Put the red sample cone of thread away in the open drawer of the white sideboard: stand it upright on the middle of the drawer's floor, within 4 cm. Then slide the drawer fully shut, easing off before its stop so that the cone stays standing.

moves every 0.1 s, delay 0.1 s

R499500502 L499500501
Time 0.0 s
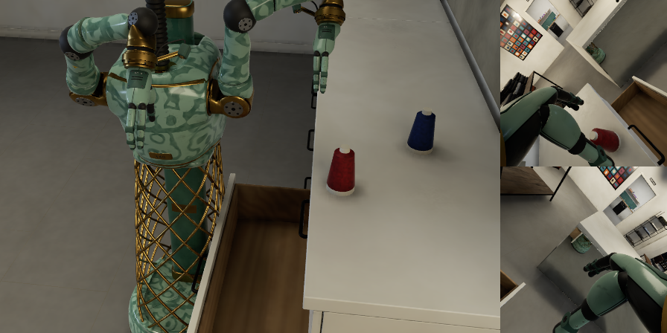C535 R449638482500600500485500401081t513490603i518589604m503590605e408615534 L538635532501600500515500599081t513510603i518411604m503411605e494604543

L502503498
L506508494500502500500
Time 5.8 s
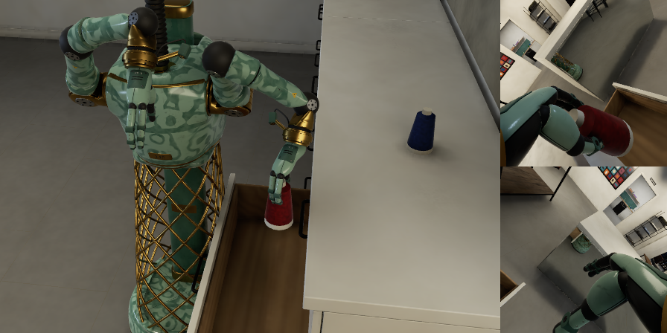C535 R449638482500600500485500401081t513490603i518589604m503590605e409615534 L516691497500600500543500590040t513487604i517434605m503435605e485619516

L498553499500492500500
L497553503499490500500
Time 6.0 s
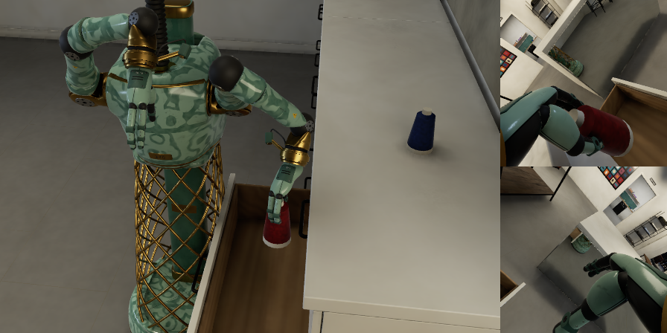C535 R449638482500600500485500401081t513490603i518589604m503590605e409615534 L516703495500600500539500592040t513487604i517434605m503435605e488624511

L496552508499489499500
L495552513500487499500
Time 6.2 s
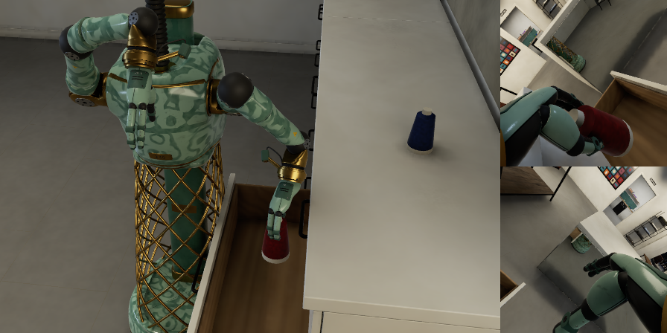C535 R449638482500600500485500401081t513490603i518589604m503590605e408615534 L515715495500600500533501595040t513487604i517434605m503435605e493631506

L495550518500485500500
L496548521500485500500e515551490
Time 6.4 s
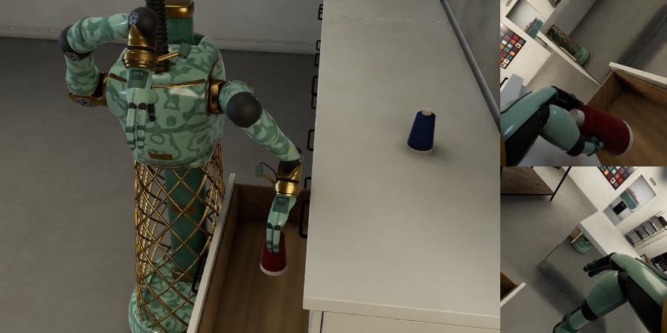C535 R449638482500600500485500401081t513490603i518589604m503590605e408615534 L514727497500600500524500597040t513487604i517434605m503435605e497641502

L498547524500484500500
L500545526500482500500
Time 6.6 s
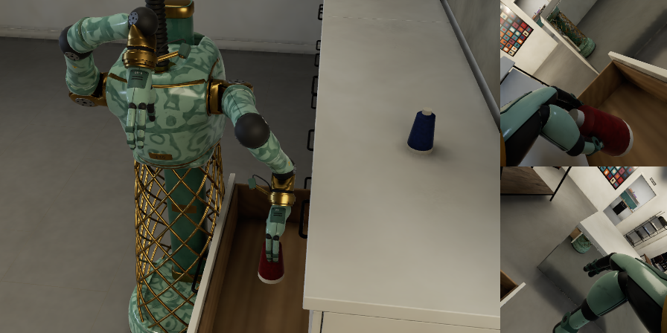C535 R449638482500600500485500401081t513490603i518589604m503590605e408615534 L514738502500600499512501599040t513487604i517434605m503435605e501652499

L505541528501481499500
L509537528501482499500
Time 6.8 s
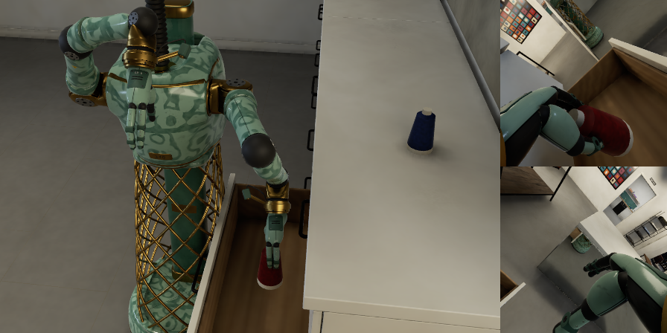C535 R449638482500600500485500401081t513490603i518589604m503590605e408615534 L514748507500600499499501600040t513487604i517434605m503435605e505664500

L514535528500482500500
L518535526500482500500
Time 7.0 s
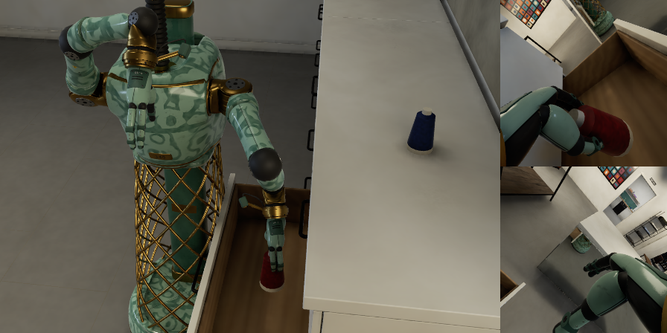C535 R449638482500600500485500401081t513490603i518589604m503590605e408615534 L516757513501600500485500599040t513487604i517434605m503435605e509674503

L519535522500485500500
L516534518501488500500
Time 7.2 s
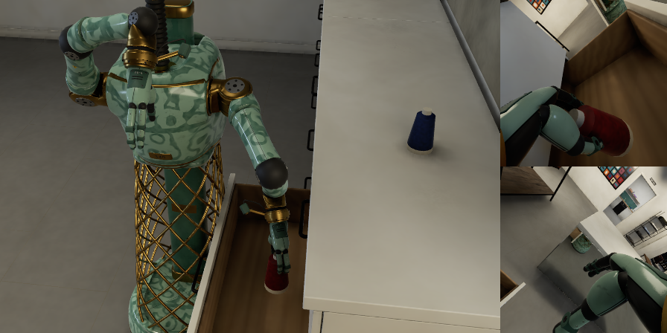C535 R449638482500600500485500401081t513490603i518589604m503590605e408615534 L520765519501600499471501596040t513487604i517434605m503435605e512682507

L510530512501492500500
L505525506500496500500
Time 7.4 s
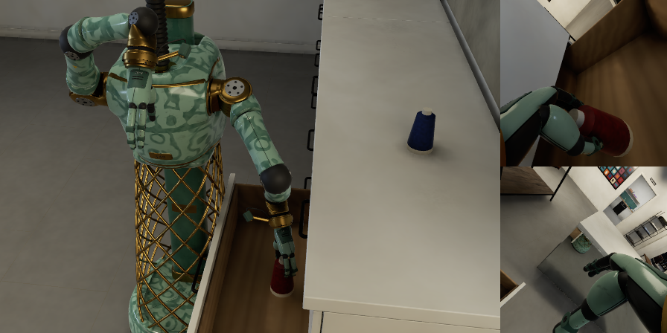C535 R449638482500600500485500401081t513490603i518589604m503590605e408615534 L524773523500600500462500592040t513487604i517434605m503435605e514689512

L502518503
L501511502
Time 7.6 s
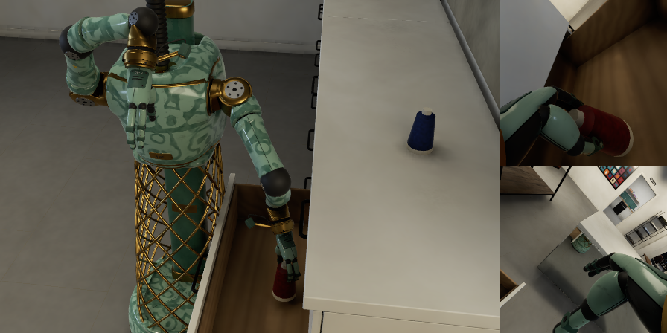C535 R449638482500600500485500401081t513490603i518589604m503590605e408615534 L525779524500600500459501591040t513487604i517434605m503435605e514693515

hold
hold
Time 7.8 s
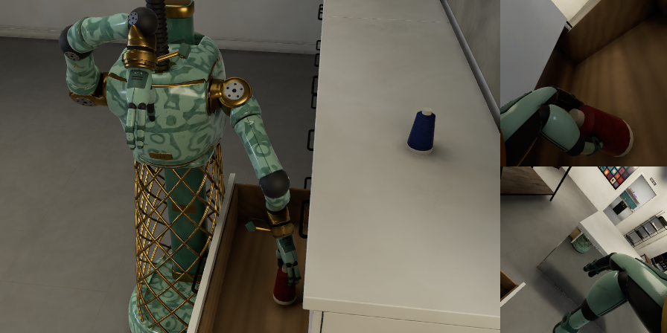C535 R449638482500600500485500401081t513490603i518589604m503590605e408615534 L526781524500600500459501591040t513487604i517434605m503435605e514695516

hold
L499500500500499500500
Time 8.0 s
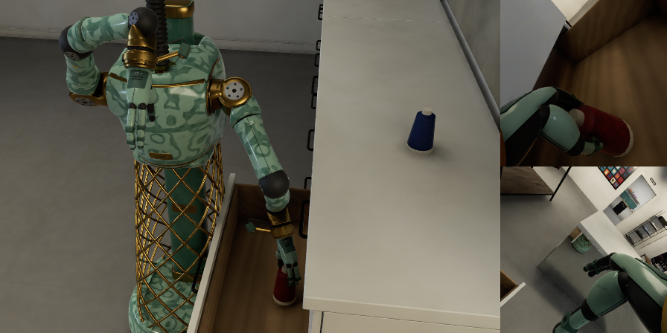C535 R449638482500600500485500401081t513490603i518589604m503590605e408615534 L526782524500600500459500591040t513487604i517434605m503435605e514695516

hold
L500502501
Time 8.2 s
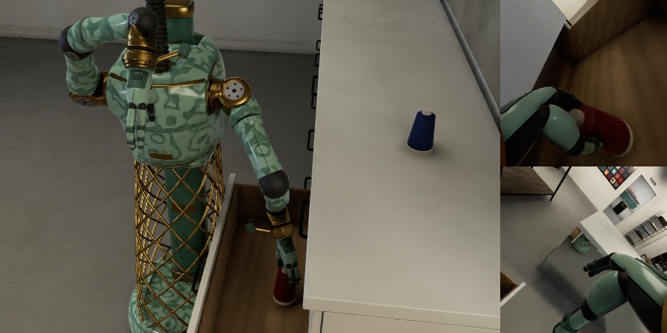C535 R449638482500600500485500401081t513490603i518589604m503590605e408615534 L525782524500600500458500591040t513487604i517434605m503435605e514695516

L500504501
L499505501
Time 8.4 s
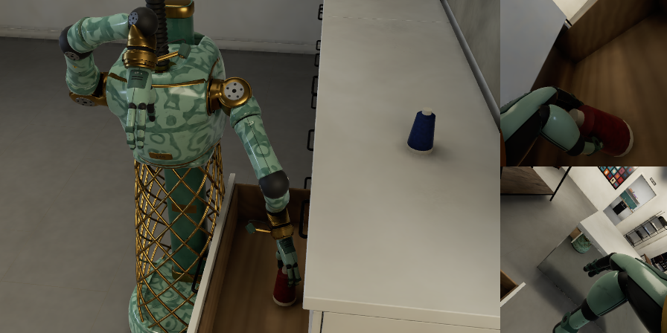C535 R449638482500600500485500401081t513490603i518589604m503590605e408615534 L526783524500600500458500591040t513487604i517434605m503435605e514696517

L499505501
L500505500
